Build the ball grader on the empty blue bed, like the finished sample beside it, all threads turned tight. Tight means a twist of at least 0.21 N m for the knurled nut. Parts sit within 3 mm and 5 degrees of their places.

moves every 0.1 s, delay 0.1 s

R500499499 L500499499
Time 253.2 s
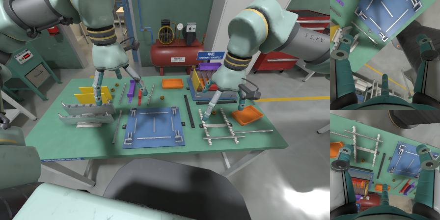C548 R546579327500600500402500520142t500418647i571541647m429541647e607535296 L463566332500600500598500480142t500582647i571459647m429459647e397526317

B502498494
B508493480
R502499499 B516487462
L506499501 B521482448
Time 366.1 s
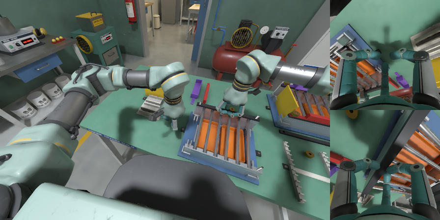C548 R572610343501600498464499407013t500480633i507509628m493509628e616543290 L507609330504599510407499537023t500520633i517490632m483490632e437561336

Rt500504498i498498498m502498498
Rt500499500i501500500m499500500
Rt500497500i502501500m498501500
Rt500496500i503501500m497501500
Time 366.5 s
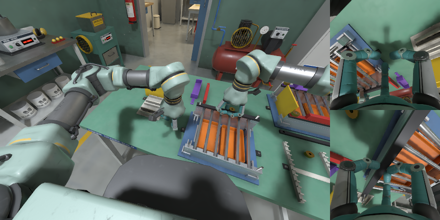C548 R572610343501600498464499407014t500479633i507510628m493510628e616543290 L507609330504599510407499537023t500520633i517490632m483490632e437561336

Rt500496499i504502500m496502500
Rt500497500i510503503m491503503
R499499499t500499500i510502503m490502504
Ri509501503m491501503
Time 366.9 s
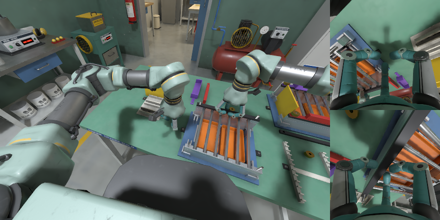C548 R572610343501600498464499407027t500474632i516512630m485512630e616543290 L507609330504599510407499537023t500520633i517490632m483490632e437561336

Rm494500502
hold
Ri502500501m498500501
R500496499
R501485498501502500500
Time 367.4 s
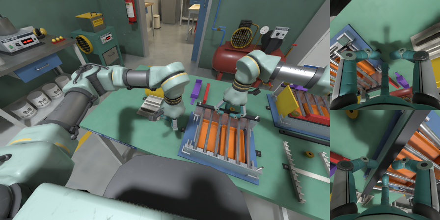C548 R572610343501600498464499407033t500474633i521512632m479512632e616543290 L507609330504599510407499537023t500520633i517490632m483490632e437561336

R506472497501506500500t500497500i504502500m496502500
R524463492501522500500t500491504i511506507m489506507
R545463487500540499500t500486511i517510514m482510514
R562468482501555499500t500477513i518510511m482510511
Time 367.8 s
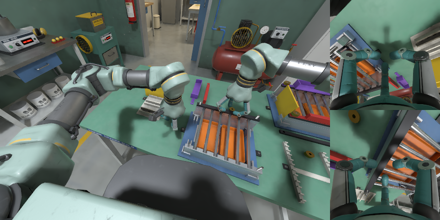C548 R576602342501600499452499412047t500469635i528516637m472516636e620538285 L507609330504599510407500537023t500520633i517490632m483490632e437561336

R571474480501563499500t500474509i520512506m480511506
R574480479501566500500t500479503i517510502m483510502
R575484480501567500500
R574488479500567500500
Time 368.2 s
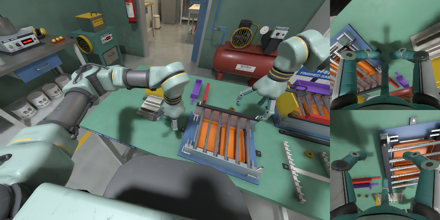C548 R599594336501600499406500465102t500441647i551530646m449529646e630537271 L507609330504599510407499537023t500520633i517490632m483490632e437561336

R574491479500568499500t500498500
R574495479500568499500
R575499480501567499500
R575503479501567499500
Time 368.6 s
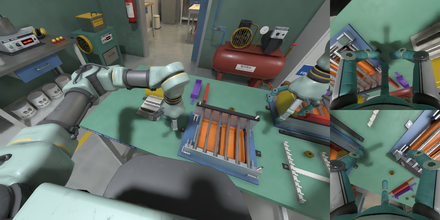C548 R624592329500600499409500542109t500437646i554531646m446531646e637540259 L507609330504599510407499537023t500520633i517490632m483490632e437561336

R575506479500567499500
R574510479500567500500
R574513479500567500500
R574516479501567499500
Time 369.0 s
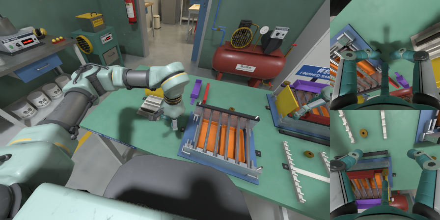C548 R650594323499600500464500593109t500437647i554531646m446531646e639544253 L507609330504599510407499537023t500520633i517490632m483490632e437561336

R570521480500564499500
R551532485500547499500
R530543491500528499500
R512549496500512499500
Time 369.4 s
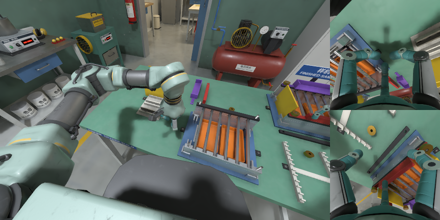C548 R671603317499600500530501595109t500437647i554531646m446531646e639549254 L507609330504599510407499537023t500520633i517490632m483490632e437561336

R503547498
R499542499
R498534499
R498522499
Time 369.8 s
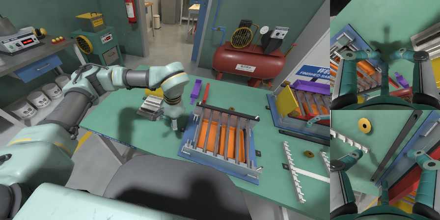C548 R673619317500600499536501593109t500437647i554531646m446531646e639556255 L507609330504599510407499537023t500520633i517490632m483490632e437561336

hold
hold
hold
hold
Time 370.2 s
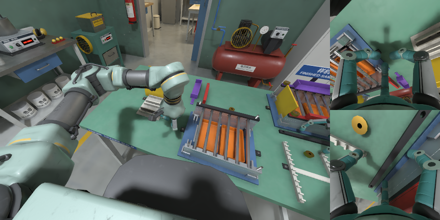C548 R673623317500600500536500593109t500437647i554531646m446531646e639558255 L507609330504599510407499537023t500520633i517490632m483490632e437561336

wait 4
R498505498
R498512498
R498517498
R499516499
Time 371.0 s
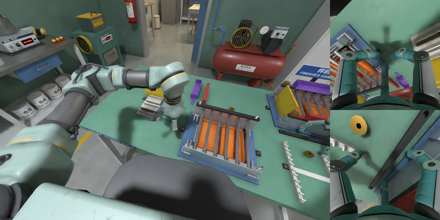C548 R673627316500600500536500593109t500437647i554531646m446531646e639559255 L507609330504599510407499537023t500520633i517490632m483490632e437561336

R499511499
hold
R499501499
Rt500506500i496498500m504497500
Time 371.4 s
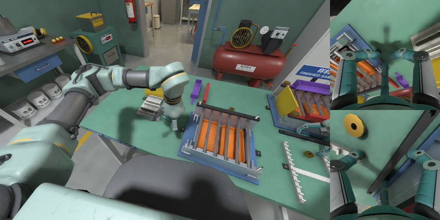C548 R673630316500600500536500593109t500437647i554531646m446531646e638561255 L507609330504599510407499537023t500520633i517490632m483490632e437561336

Rt500514500i489494500m511493500
Rt500513500i489494500m511493500
Ri489494500m511494500
Ri491494499m505497500
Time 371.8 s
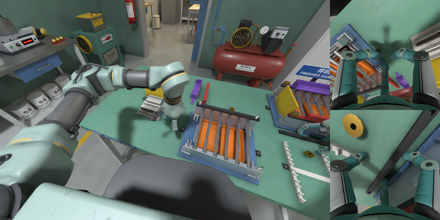C548 R673630317500600500536500593088t500448647i545526646m455526646e638561255 L507609330504599510407499537023t500520633i517490632m483490632e437561336

Rt500504500i496497500m505497500
Rt500506500i496498499m504497499
Rt500504500m504498499
Rt500505500
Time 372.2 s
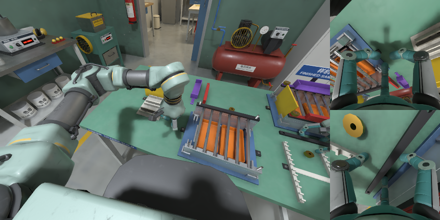C548 R673630317500600500536500593074t500452647i538522645m461522646e638561255 L507609330504599510407499537023t500520633i517490632m483490632e437561336

Rt500501500i499499500m502499500
Rt500504499i494496499m507496499
Rt500508499i489493498m512493498
Rt500513498i484490494m516490494
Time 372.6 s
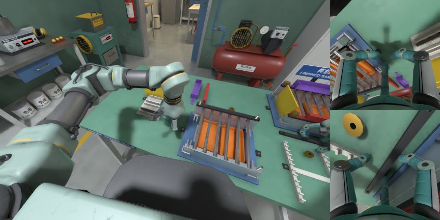C548 R673630316500600500536500593062t500458646i532519645m468519645e638561255 L507609330504599510407499537023t500520633i517490632m483490632e437561336

R498499499t500516496i481489490m518489490
R498500499t500509498i490494493m510494493
R498501499t500511497i490494492m510494492
R498501499t500493498i511506496m490506496
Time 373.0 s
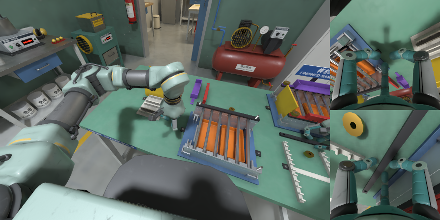C548 R673631316500600500536500593027t500473643i516509635m484509635e638561255 L507609330504599510407499537023t500520633i517490632m483490632e437561336

R498502499t500491495i515508501m486508501
R498502499t500494493i512507500m488507500
R498503499t500499493
R499504499t500502495i499499498m501500498
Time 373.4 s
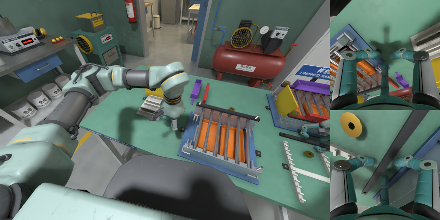C548 R673631317500600500536500593048t500467636i528516634m473516634e638562255 L507609330504599510407499537023t500520633i517490632m483490632e437561336

R499504499i498499499
R500503498t500506498i493496497m507496497
R500503498t500511495i486492492m513492492
Rt500515492i481489487m519489487
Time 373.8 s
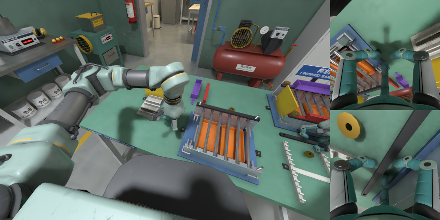C548 R673633317500600499536501593039t500472632i524513632m477514632e638562256 L507609330504599510407499537023t500520633i517490632m483490632e437561336

Rt500515493i483490489m517490489
Rt500509497i492495497m508494497
Rt500506499i502497504m498497504
Rt500506499i501496502m498499504
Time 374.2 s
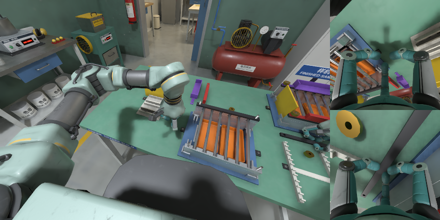C548 R673634316500600500536500593013t500480629i509511626m492505624e638563256 L507609330504599510407499537023t500520633i517490632m483490632e437561336

Ri499493498m499501502
Rt500510497i493490495m506497498
Rt500511496i492489494m507496498
Ri491489493
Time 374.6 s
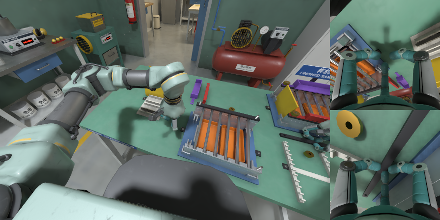C548 R673633317500600500536500593010t500482630i508512628m495503625e638563256 L507609331504599510407499537023t500520633i517490632m483490632e437561337

Rt500511495i491487492m504498499
Ri492486491m502499499
Ri492485490
R498494499i494485491e499495502 L499493500
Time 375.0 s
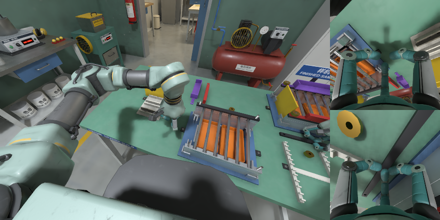C548 R673633317500600500536500593006t500484630i506513628m498501624e638563256 L507609331504599510407499537023t500520633i517490632m483490632e437561337

R498483499i496487495m500500501 L499484499
R499467499t500509495i496488495m499501501 L499476499
R498453499501500500500t500509494i498490497m498502502 L499473499
R498443499t500507495i500491498m496503503 L499478499
